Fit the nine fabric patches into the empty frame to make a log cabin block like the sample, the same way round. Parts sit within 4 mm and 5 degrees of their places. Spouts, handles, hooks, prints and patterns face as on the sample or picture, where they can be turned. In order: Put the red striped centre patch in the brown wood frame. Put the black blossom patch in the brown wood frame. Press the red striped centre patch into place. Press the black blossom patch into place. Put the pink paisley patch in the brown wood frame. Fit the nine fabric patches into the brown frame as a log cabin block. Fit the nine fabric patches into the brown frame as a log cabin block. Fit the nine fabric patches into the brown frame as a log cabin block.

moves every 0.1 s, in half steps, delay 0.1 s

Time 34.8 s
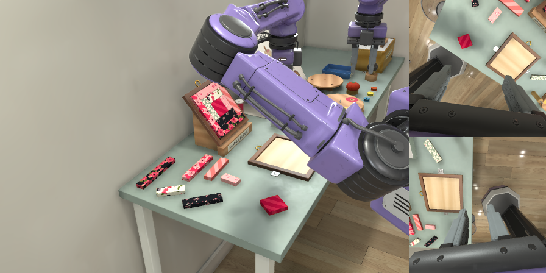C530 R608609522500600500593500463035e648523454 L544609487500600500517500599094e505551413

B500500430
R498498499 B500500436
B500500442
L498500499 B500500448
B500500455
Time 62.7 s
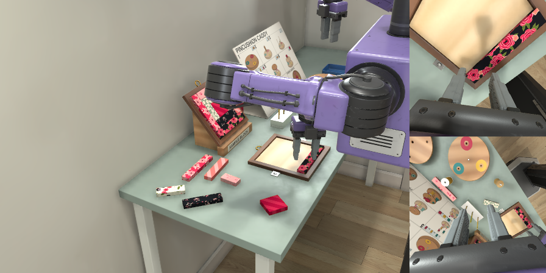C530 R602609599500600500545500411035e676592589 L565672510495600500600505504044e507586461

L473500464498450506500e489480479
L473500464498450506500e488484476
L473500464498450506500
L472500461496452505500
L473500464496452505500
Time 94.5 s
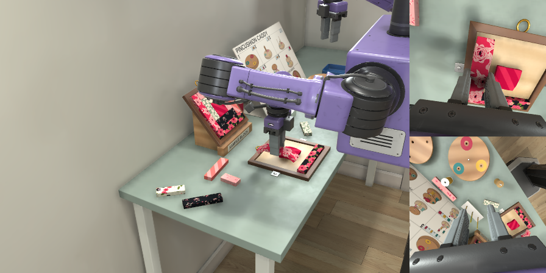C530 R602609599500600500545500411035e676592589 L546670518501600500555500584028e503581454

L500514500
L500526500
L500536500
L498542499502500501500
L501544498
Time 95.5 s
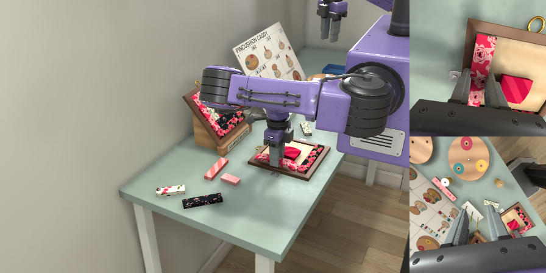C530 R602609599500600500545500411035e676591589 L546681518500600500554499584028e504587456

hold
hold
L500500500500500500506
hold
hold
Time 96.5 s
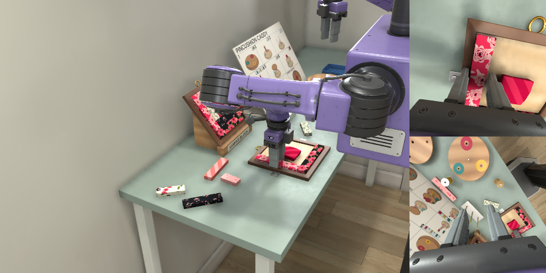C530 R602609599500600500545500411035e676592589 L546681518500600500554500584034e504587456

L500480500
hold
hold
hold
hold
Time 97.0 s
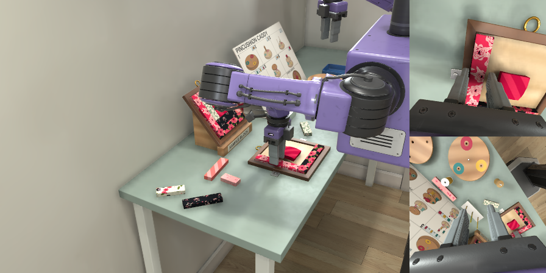C530 R602609599500600500545500411035e676592589 L546678518500600500555500583034e504585456

L500494500
L500490500500500500486
L508486507
L517486517
L533488532e520500538
L543490543e525506546
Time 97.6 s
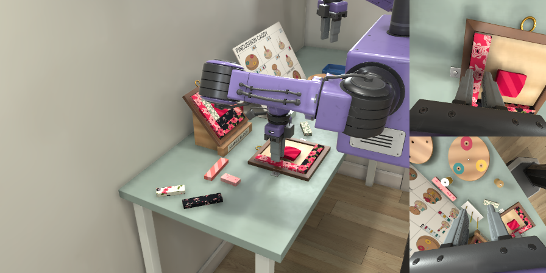C530 R602609599500600500545500411035e676592589 L547676519500600500555500583020e504584457

L552494548e532510555
L551498550500502500500e536508557
L542504540e532510549
L531506530e525512535
L517510517
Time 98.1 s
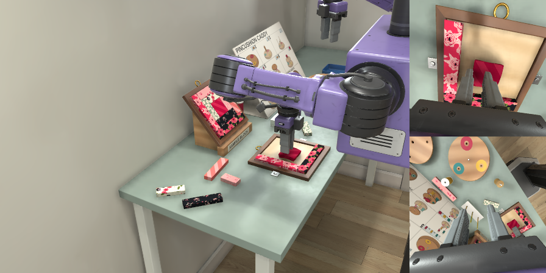C530 R602609599500600500545500411035e676592589 L556675528500600500556500583020e510585467

L508512507
L501514503500500500500
L500512500
L500512500
L500510500
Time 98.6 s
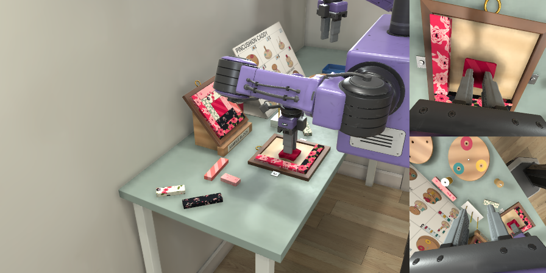C530 R602609599500600500545500411035e676591589 L558678531500600500556500583020e512587470

hold
hold
hold
L500512500
L500516500
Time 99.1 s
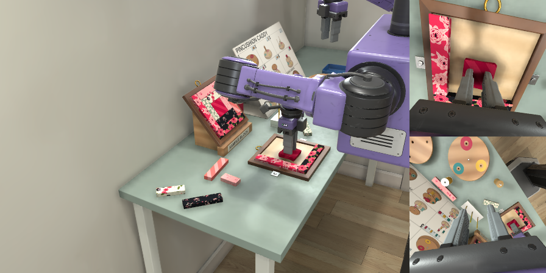C530 R602609598500600501545500411035e676591589 L558678531500600500556500583019e513588470

L499516502500498500500
L500516504
hold
L500508506500498500500
hold
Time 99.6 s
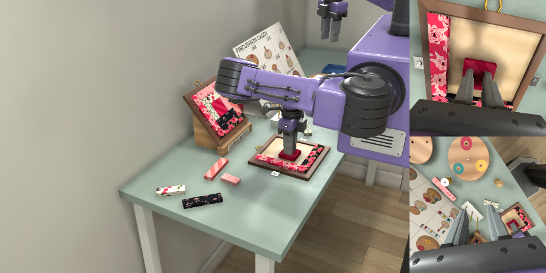C530 R602609598500600501545501411035e676591589 L558679531500600500555500583019e513588470

hold
hold
hold
L500506504
L500504504
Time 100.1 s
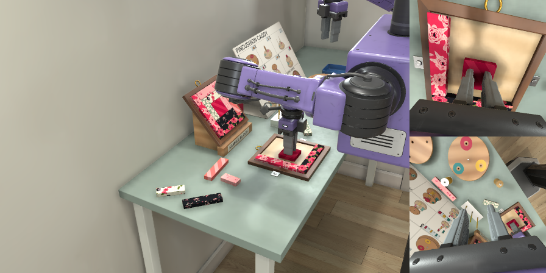C530 R602609598500600501545501411035e676591589 L558679531500600500555500583019e513588470

L500502504
L500500504
L500496504
L499490502
L500482500501500498517
L498474499e496488494
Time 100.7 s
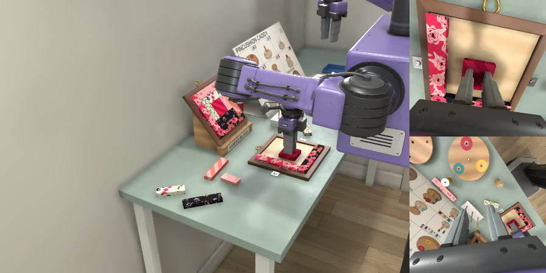C530 R602609599500600500545500411035e676591589 L559678532500600500555500584020e513588471

L498468499500500500500e496484494
L500474500e496488494
L500484500
hold
hold
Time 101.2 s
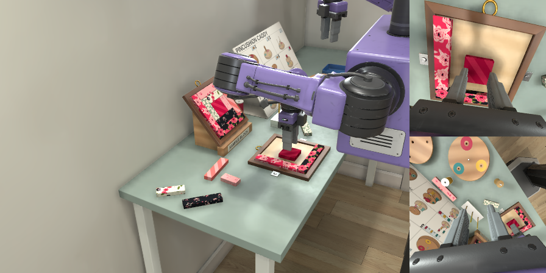C530 R602609599500600500545500411035e676592589 L559674531500600500555500584037e512585470

hold
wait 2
L487498489500496500500
L470496478500490500500
L442494456500482500500
L418492436500474500500e453482422
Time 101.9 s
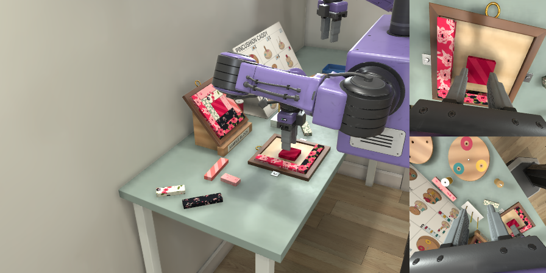C530 R602609599500600500545500411035e676592589 L557673531500600500554500584037e511584468

L398494421500468500500e447482400
L390494414500464500500e449484388
L386496412500464500500e456484382
L386498412500464500500e465488381
L384498412500464500500e474488376
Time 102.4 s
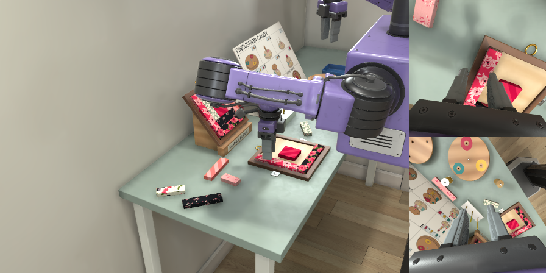C530 R602609599500600500545500411035e676592589 L537672516500600500534499594037e501580449

L385498410498464499500e483492379
L385498410498464499500e491494385
L384498412498462499500e499494388
L386500412499462502500e505500394
L386502412499464502500e510504403
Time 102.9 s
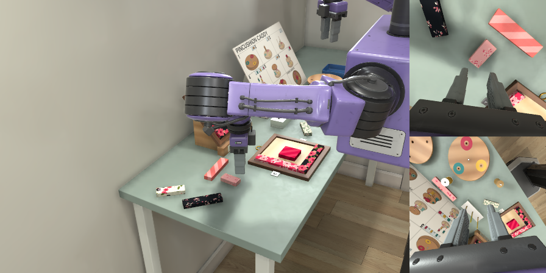C530 R602609599500600500545500411035e676592589 L513671498501600501509499600037e497579424

L390508414499464502500e513510413
L393516417498466499500e513514428
L414522434500472500500e511518444
L437522452500480500500e508514469
L465518473e504508484
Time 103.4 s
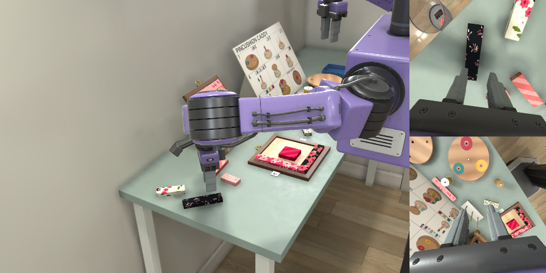C530 R602609598500600500545500411035e676591589 L491673481501600501484500599037e500581406

Le501504498
hold
hold
hold
L500506500
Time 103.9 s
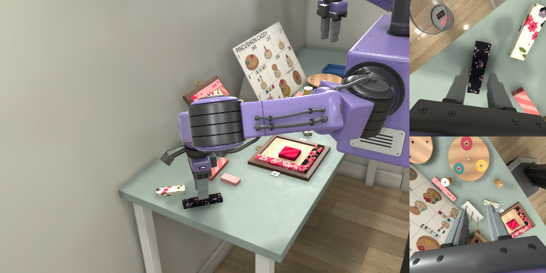C530 R602609599500600500545500411035e676591589 L487676478500600501479500598037e500582404

L500516500
L501530498
L501538498499500502500
L501538498
L500532500
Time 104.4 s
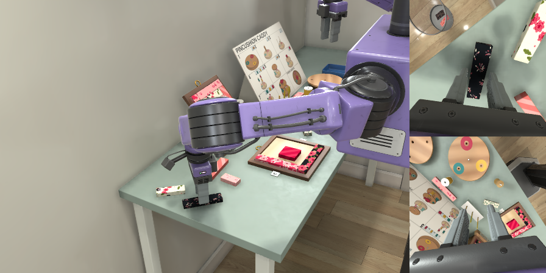C530 R602609599500600500545500411035e676591589 L487680478500600500480500598037e500583405

L500520500
hold
hold
hold
hold
L500500500500500500491
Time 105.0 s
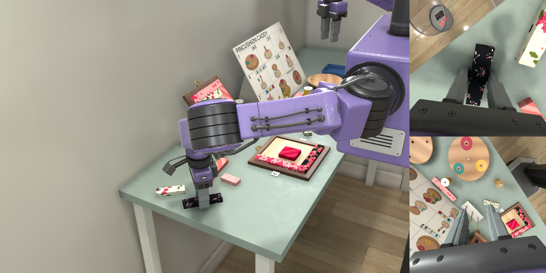C530 R602609599500600500545500411035e676591589 L487684477500600500480500598037e499585407

hold
hold
hold
L500498500
L500494500
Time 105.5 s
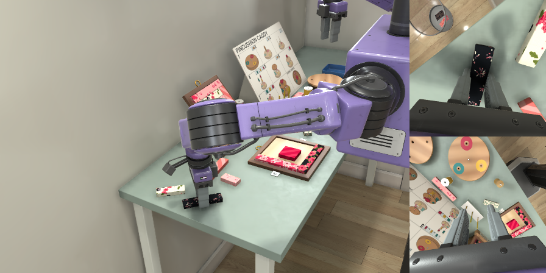C530 R602609599500600500545500411035e676591589 L487684477500600500480500598028e499585407

L499488502
L500480500
L500474500
L500472500e504492491
L500476500e503494493
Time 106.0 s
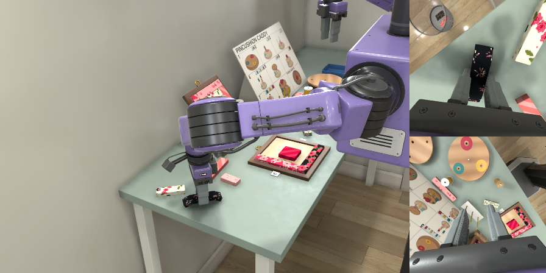C530 R602609599500600500545500411035e676591589 L487680478499600500480500598028e499583406

L500484500e501498496
Le501498498
hold
hold
L500498500501500498500
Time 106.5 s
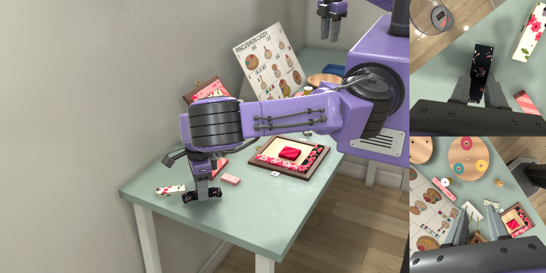C530 R602609599500600500545500411035e676592589 L487678478500600500480500598028e500582405

L502494501
L506488502501498498500
L509482506500496500500
L516474508500494500500
L523468513498492499500
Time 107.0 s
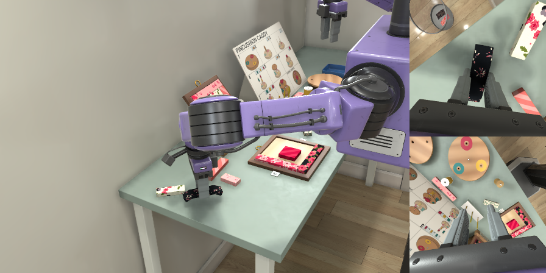C530 R602609599500600500545500411035e676592589 L488676478500600501478500598028e500582405

L533462519498488499500
L545462526500486500500e499480514
L559466536500482500500e496482520
L573472544500480500500
L589482552501476498500
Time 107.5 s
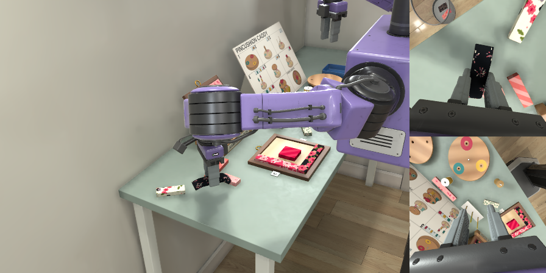C530 R602609599500600500545500411035e676592589 L496669483500600500469500595028e500578407

L600490558500474500500
L606496563500472500500e492480585
L612498565498470499500e495482595
L615500569501470498500e501486606
L619502568501468498500e508484611
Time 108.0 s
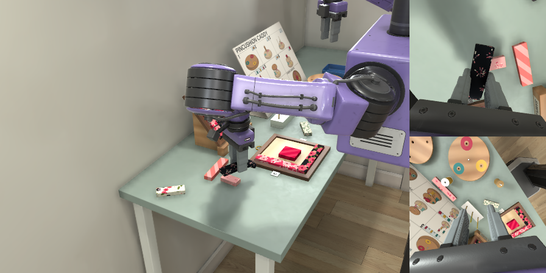C530 R602609599500600500545500411035e676591589 L517667495500600500452500588028e498573421

L619502570501468498500e515488615
L619502570501468498500e524488619
L617502569500470500500e532490620
L616504567500470500500e540492617
L609506562500472500500e546498608
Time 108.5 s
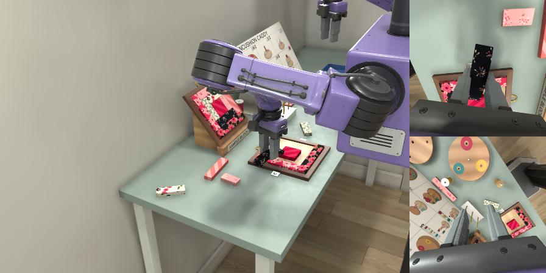C530 R602609599500600500545500411035e676591589 L541667510500600500434501575028e502570445

L601506559501472498500e546502596
L589508552501476498500
L579510546503478499500
L566514539501482498500
L554516532500484500500
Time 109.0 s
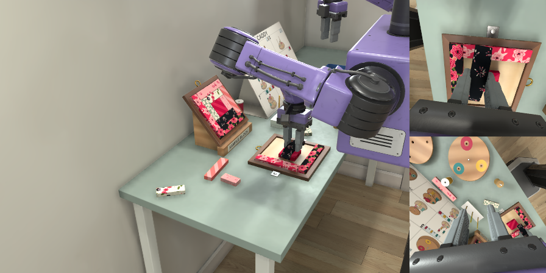C530 R602609599500600500545500411035e676591589 L560669521501600500421501562028e512570465

L542518525500488500500
L530516516502490501500
L520512510e509512514
L510508506
L505504504500498500500
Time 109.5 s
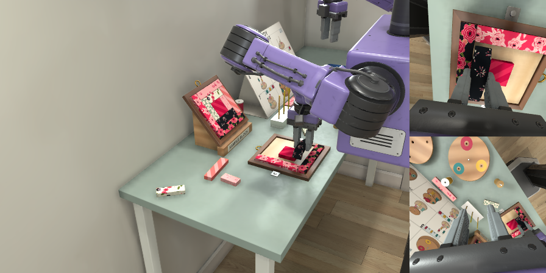C530 R602609599500600500545500411035e676591589 L568672525500600500417500555028e518572474

hold
hold
hold
hold
L499506497
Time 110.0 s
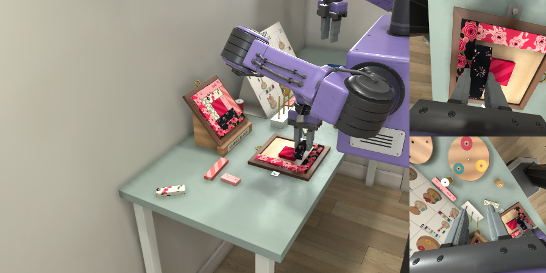C530 R602609599500600500545500411035e676592589 L568673526500600500416500555028e518573474

L499512497
L501522498
L500528500
L500530500
L500524500
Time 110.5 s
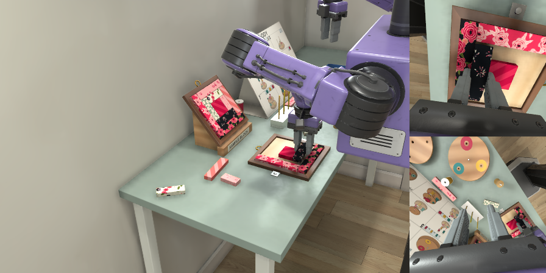C530 R602609599500600500545500411035e676592589 L568676525501600500416501555028e519574475

hold
L500506500500500500506
hold
hold
hold
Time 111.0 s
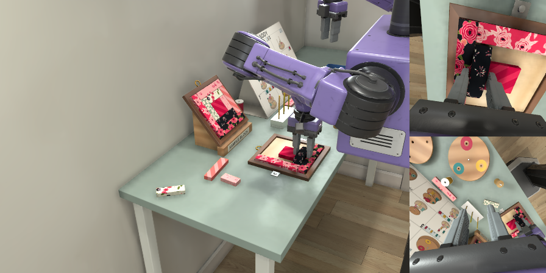C530 R602609599500600500545500411035e676592589 L568679525501600500416501555034e519576476

hold
hold
hold
L498498499
L498494499
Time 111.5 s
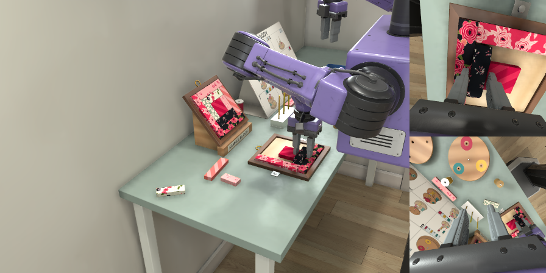C530 R602609599500600500545500411035e676592589 L568679525500600500416501555034e519576476

L500486500
L500480500
hold
L501490498
hold
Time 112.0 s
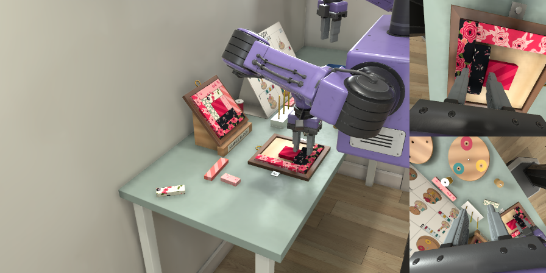C530 R602609599500600500545500411035e676592589 L568676525500600500416501555034e519574475

hold
L500500500
hold
L500500500502514501521e491512494
L500500500502538501500
L500500500500568500500
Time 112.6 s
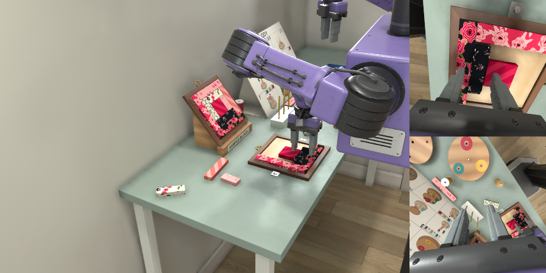C530 R602609599500600500545500411035e676592589 L568676525500600500417500556048e519574475

L500500500500594500500
L498500499500614500500e482532486
L498500499502628501500
L501500498500634500500e479544483
L500500500500632500500
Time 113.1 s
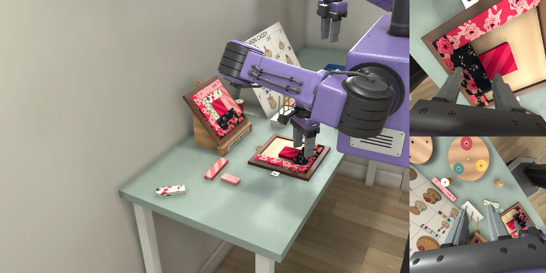C530 R602609599500600500545500411035e676592589 L568676525500600500476500597055e516580473

L500500500500622500500
L500500500502606501500e491530490
L500502500502580501500
hold
L500506500500522500500
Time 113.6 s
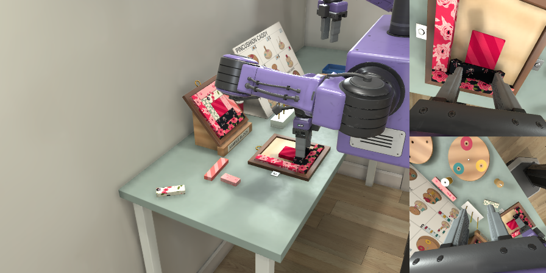C530 R602609599500600500545500411035e676592589 L568676525500600500547500589055e513587471

L502508501
L502512501
L504512501
L502512501
L502514501
